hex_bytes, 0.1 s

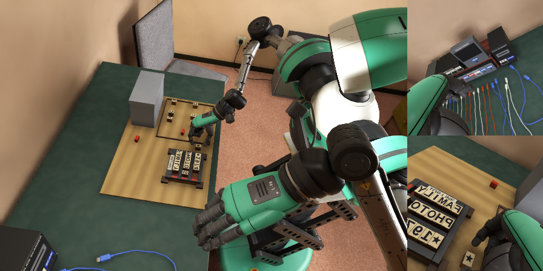R 86 855 730, -2 97 -26, -100 0 8, 19, tips 15 23 124, 15 71 125, 6 44 74, -10 40 66, -22 39 60. L 107 452 221, 0 100 0, 98 0 19, 96, tips 15 12 123, 21 -106 124, 4 -106 125, -13 -107 122, -28 -104 102. Base. Camera 902, 9 74 67, 99 -12 0

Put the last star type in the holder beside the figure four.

7F27FF82A800800800DBA8018138008087DB801800800800800800800800800800800800800800800800000800800800800800800800800800800800800800800800800800800
